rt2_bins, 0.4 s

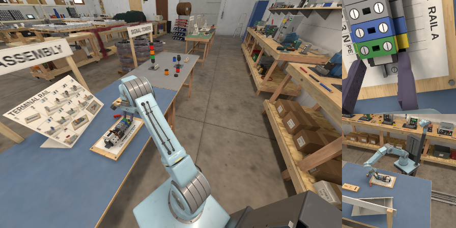R 634 27 921, -24 40 -89, 86 51 0, 42. Base. Camera 5 133 1465, 58 -46 -67, -62 -78 0

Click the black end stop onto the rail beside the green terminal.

0 129 127 133 128 128 128 113 128 128 128
